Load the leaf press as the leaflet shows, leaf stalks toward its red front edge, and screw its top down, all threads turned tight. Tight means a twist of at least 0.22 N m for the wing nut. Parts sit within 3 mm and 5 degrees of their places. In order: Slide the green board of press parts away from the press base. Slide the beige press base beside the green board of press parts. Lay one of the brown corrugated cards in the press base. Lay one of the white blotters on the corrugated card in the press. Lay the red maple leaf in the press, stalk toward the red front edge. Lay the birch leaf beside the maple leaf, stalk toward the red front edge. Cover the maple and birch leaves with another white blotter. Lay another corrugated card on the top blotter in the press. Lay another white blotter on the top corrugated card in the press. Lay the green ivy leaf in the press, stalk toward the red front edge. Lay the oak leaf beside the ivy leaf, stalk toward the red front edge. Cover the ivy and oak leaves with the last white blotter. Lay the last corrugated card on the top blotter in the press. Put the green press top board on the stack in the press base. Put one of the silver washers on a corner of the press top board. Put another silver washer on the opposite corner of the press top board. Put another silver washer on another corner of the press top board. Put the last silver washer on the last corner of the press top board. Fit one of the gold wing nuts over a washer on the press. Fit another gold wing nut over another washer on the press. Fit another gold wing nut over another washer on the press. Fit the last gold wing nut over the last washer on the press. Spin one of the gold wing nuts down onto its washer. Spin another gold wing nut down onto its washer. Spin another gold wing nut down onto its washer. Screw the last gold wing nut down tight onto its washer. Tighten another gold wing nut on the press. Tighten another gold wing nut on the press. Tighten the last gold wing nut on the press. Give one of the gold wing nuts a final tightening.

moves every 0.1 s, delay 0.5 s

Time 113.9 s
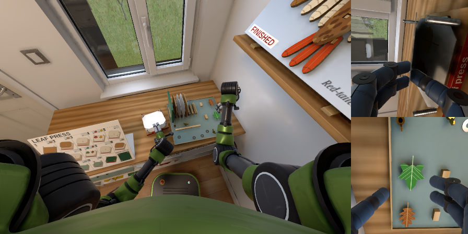C558 R582667372493600502406494467054t500464645i512535647m488535646e558646287 L465679346464524590509597477000t500508644i512494646m488495646e429652233 E501559

L499500499503500501500t500494497i500505498m500506497
L499502498506500502500t500498499i500502499m500502499
L500503498508500503500t500501500i500499500m500499500
L500503498508500503500t500502500i500498500m500498500
L500502498508500503500t500503500i500496500m500497500
L500502497508500503500t500504500i500496500m500496500
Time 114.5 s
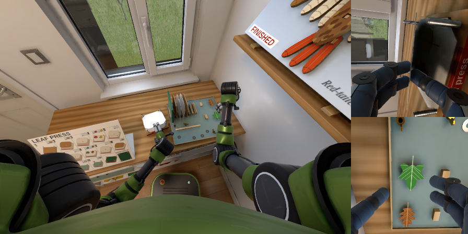C558 R582667372493600502406494467054t500464645i512535647m488535646e558646287 L465679347464524590509597477000t500508644i512494646m488495646e429652234 E501559

L502502494t500505500i500494500m500494500
L503500491
L506496485501500501500t500503501
L507490480500500499500i500498501
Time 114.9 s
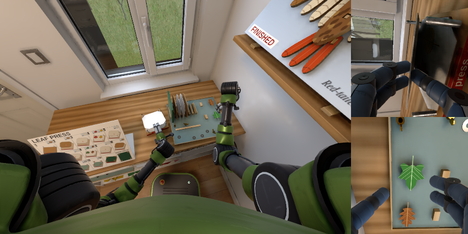C558 R582667372493600502406494467054t500464645i512535647m488535646e558646287 L465680346463516592506599486000t500510645i512493646m488493646e427652233 E501559

L506481481497500490500
L503472487492500480500m500499500
L502464495489499470500t500499500
L504458502488498464500
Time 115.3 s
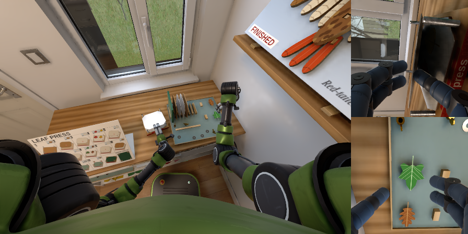C558 R582667372493600502406494467054t500464645i512535647m488535646e558646287 L465680345463509592504600491010t500515645i512487646m488487646e425651233 E501559

L507456510489495461500
L511456518489492460500
L514456526487489461500
L518457533485487463500
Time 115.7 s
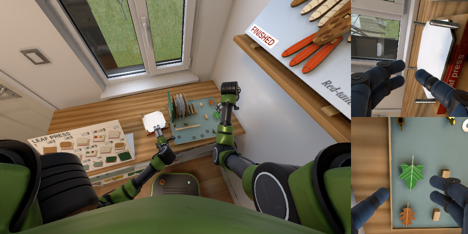C558 R582667372493600502406494467054t500464645i512535647m488535646e558646287 L467673339465522591521596485013t500516646i512486647m488486646e422650230 E501559

L521456540482485466500
L526456545479483469500
L533457548477481472500
L541461550475479476500
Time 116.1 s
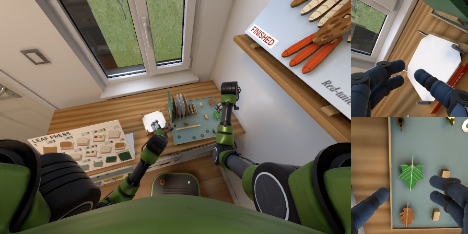C558 R582667372493600502406494467054t500464645i512535647m488535646e558645287 L470661343473546585558578476012t500515646i512486647m488486646e432653234 E501559

L550473550474477480500
L557486549472476484500
L562500548472475488500
L563510546472475490500
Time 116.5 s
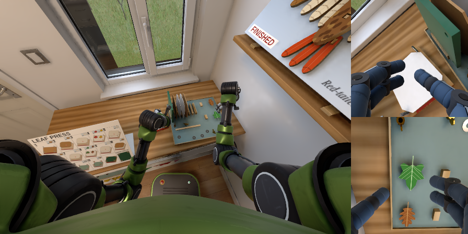C558 R582667372493600502406494467054t500464645i512535647m488535646e558646287 L478647356482571568587544476012t500515646i512486647m488486646e448653265 E501559

L560523544473475492500
L554532538475477493500
L536527525482484495500
L518516512
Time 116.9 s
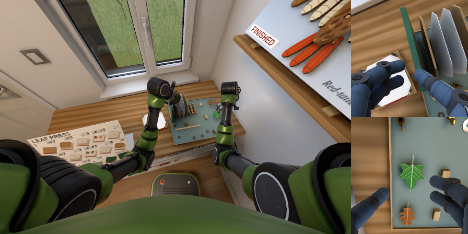C558 R582667372493600502406494467054t500464645i512535647m488535646e558646286 L495640372486592538598518492012t500515646i512486647m488486646e461640295 E501559

hold
hold
hold
L499501499501500500500
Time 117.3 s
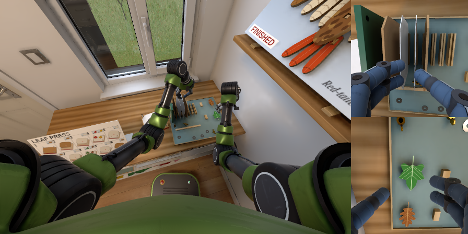C558 R582667372493600502406494467054t500464645i512535647m488535646e558646286 L514647385488599503598511516012t500515646i512486647m488486646e471625311 E501559

hold
hold
L498503499500500499500
L497506499501500498500
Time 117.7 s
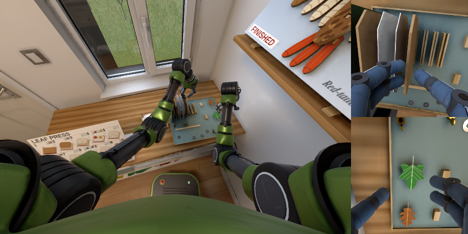C558 R582667371493600502406494467054t500464645i512535647m488535646e558646286 L517649387490599498598510519012t500515646i512486647m488486646e471624312 E501559

L497510499
L497513499
L498515500500500499500
L499516500
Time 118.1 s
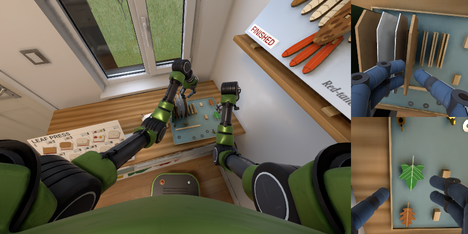C558 R582667372493600502406494467054t500464645i512535647m488535646e558646286 L517650387490599498598510519012t500515646i512486647m488486646e471624311 E501559

L499511499
hold
hold
Lm500500501
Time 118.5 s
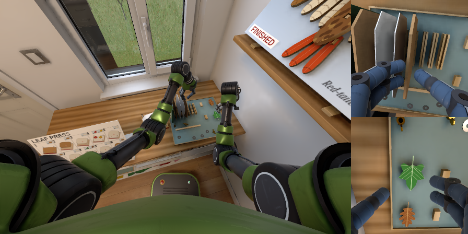C558 R582667372493600502406494467054t500464645i512535647m488535646e558646286 L517654387491600499598509520012t500515646i512486647m488486646e470626310 E501559

L499501499
Li500499500
Lt500495500i500505500m500505500
hold
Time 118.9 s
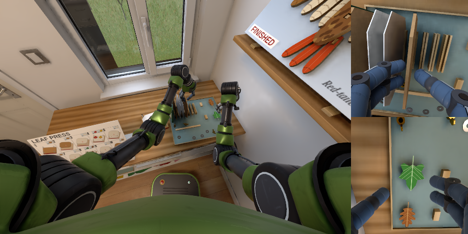C558 R582667372493600502406494467054t500464645i512535647m488535646e558646286 L517657387492600498598508520012t500515646i512486647m488486646e470627310 E501559

Lt500495500i500505500m500506500
L498500498t500495500i500505500m500505500
Lt500495500i500505500m500505500
L498499498500501499500t500497499i500502499m500502499
L499493499t500494496i500505497m500505497
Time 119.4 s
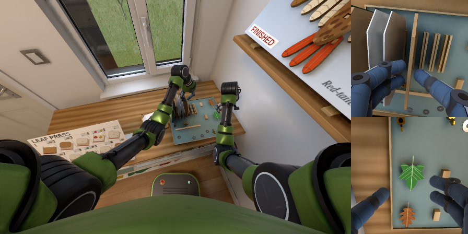C558 R582667372493600502406494467054t500464645i512535647m488535646e558646286 L517657387492600498598509520006t500512646i512489647m488489647e470627310 E501559

L499482499t500490494i500508495m500508495
L500469500501500497500i500508496
L501462499502500492500t500490496m500508497
L502455498506501489500
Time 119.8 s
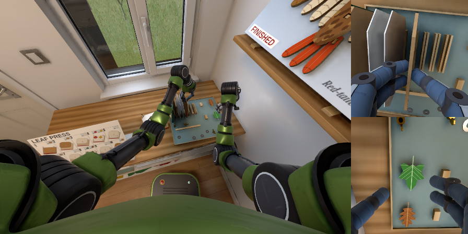C558 R582667372493600502406494467054t500464645i512535647m488535646e558646286 L517657387492600498598508519001t500510646i512492648m488492648e469627309 E501559

L501446497513503489500
L497437494521505494500
L491431490527507499500
L484430486530508505500
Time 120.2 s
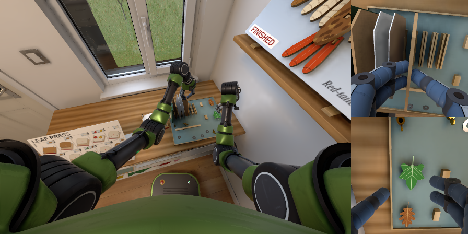C558 R582667372493600502406494467054t500464645i512535647m488535646e558646286 L517650387495600499598505519000t500509645i512492646m488492646e469626311 E501559

L476434483531508509500
L468445481531508513500
L461460480529509517500
L455476479526509521500
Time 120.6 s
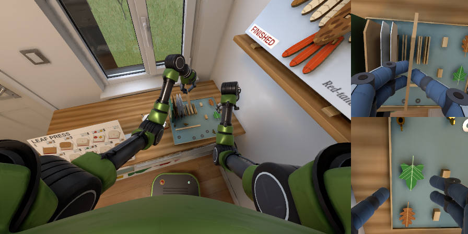C558 R582667371493600502406494467054t500464645i512535647m488535646e558646286 L517630386505598519599492514000t500509645i512492646m488492646e468628309 E501559

L451492478523510525500
L448508477520511527500
L445523476517513529500
L444536474513515529500
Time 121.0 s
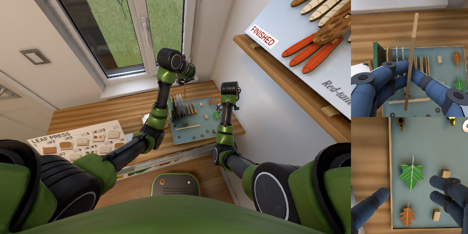C558 R582667372493600502406494467054t500464645i512535647m488535646e558646286 L506609381496583556600504501000t500509645i512492646m488492646e468631305 E501559

L445546472509516530500
L450553470506516530500
L456556468505516531500
L465557466503514532500
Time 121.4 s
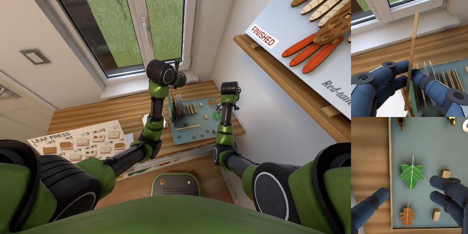C558 R582667372493600502406494467054t500464645i512535647m488535646e558646286 L488612374483564575594534492000t500509645i512492646m488492646e463641293 E501559

L475555464502511533500
L484554465501509534500
L490553466500507535500
L494555466499507535500
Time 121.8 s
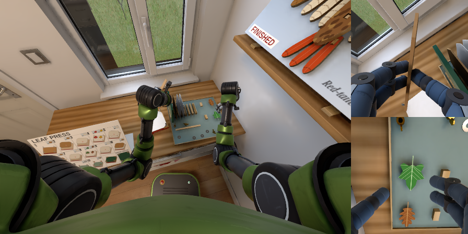C558 R582667372493600502406494467054t500464645i512535647m488535646e558646286 L473626367479552583577561481000t500509645i512492646m488492647e450651271 E501559

L496559466498506534500
L497551471498505528500
L498533482499503517500
hold
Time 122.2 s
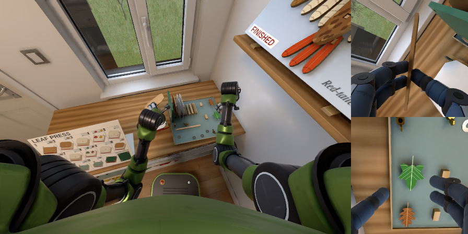C558 R582667372493600502406494467054t500464645i512535647m488535646e558646287 L466645356471540587545586475000t500509645i512492646m488492647e441654247 E501559

L500503497
L500500499499500500500
hold
hold
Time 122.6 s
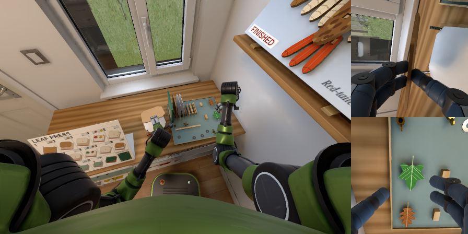C558 R582667372493600502406494467054t500464645i512535647m488535646e558646287 L465662346465530589512595472000t500509645i512492646m488492647e432653237 E501559

L499501501m500509496
L499503502499500499500
L499510502500500499500
L499516502501501500500
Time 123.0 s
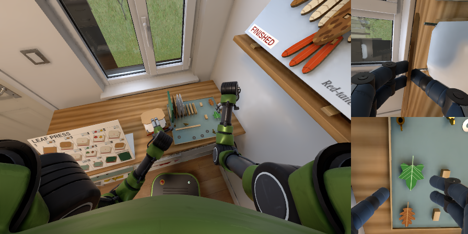C558 R582667372493600502406494467054t500464645i512535647m488535646e558646287 L465662346465531588511595472000t500509645i512492646m488492647e431653236 E501559

L499522501502501501500
L499524500503500501500
L499524500503500501500
L499523500503500501500
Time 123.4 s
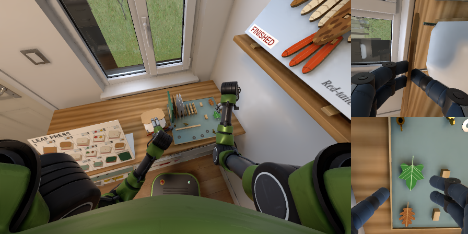C558 R582667372493600502406494467054t500464645i512535647m488535646e558646287 L465664347465531588512595471000t500509645i512492646m488492646e432653236 E501559

L499520499
L500516498502500501500
L500513497502500500500
L501511497502500501500
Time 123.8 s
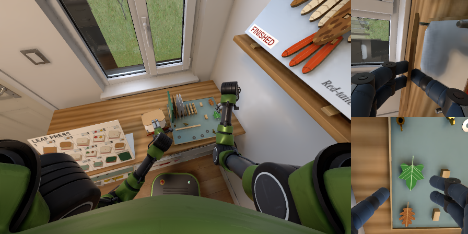C558 R582667372493600502406494467054t500464645i512535647m488535646e558646287 L464671347465528589511596474000t500509645i512492646m488492646e430652235 E501559

L500507498
L500504499501501500500
hold
hold
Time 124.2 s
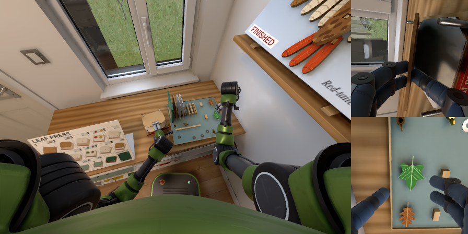C558 R582667372493600502406494467054t500464645i512535647m488535646e558646287 L464677347464526590510597476000t500509645i512492646m488492646e429652234 E501559

L500499499500500500500
hold
hold
L500500499503500501500t500495498i500504499m500505498
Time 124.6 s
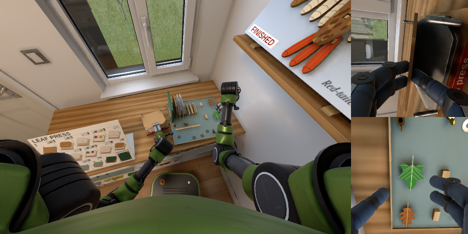C558 R582667372493600502406494467054t500464645i512535647m488535646e558646287 L464679347465525590509597477000t500509645i512492646m488492646e429652233 E501559

L500501499505500502500t500499500i500501500m500501500
L500502498507500503500t500502500i500498500m500498500
L500503498508500503500t500503500i500497500m500497500
L500503498508500503500t500504500i500496500m500496500
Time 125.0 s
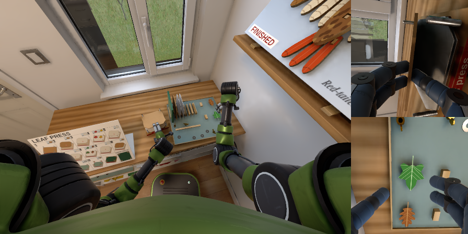C558 R582667372493600502406494467054t500464645i512535647m488535646e558646287 L464679347465525590509597477000t500509645i512492646m488492646e429652233 E501559

L500503498508500503500t500504500i500496500m500496500
L501502495506500503500
L503500492
L505497486
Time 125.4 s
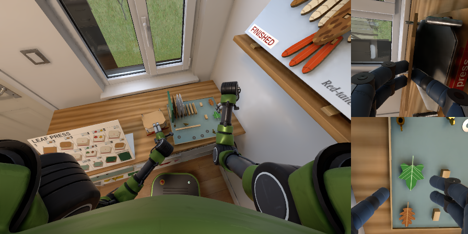C558 R582667372493600502406494467054t500464645i512535647m488535646e558646287 L465680347464518592507598484003t500511645i512491646m488491647e427652233 E501559

L507493482500500499500
L506483482497500492500
L503474486494499484500
L501464494491499474500m500499500
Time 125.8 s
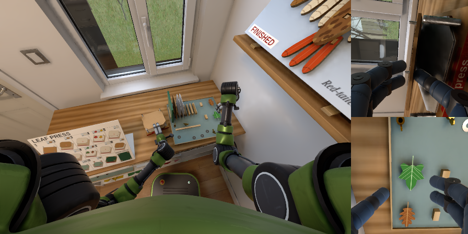C558 R582667372493600502406494467054t500464645i512535647m488535646e558646287 L465680345464509593503600491011t500515645i512487646m488487647e426651232 E501559

L501459501490498467500
L504457512490495463500i500499500
L507458520490491462500
L510458530488488463500
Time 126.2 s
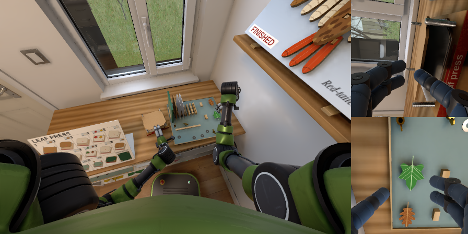C558 R582667372493600502406494467054t500464645i512535647m488535646e558646287 L467675340464517592514598487011t500515645i512487646m488487647e423650231 E501559

L513460536486486464500
L516459542483485466500
L520459546481483469500
L526458548478481473500
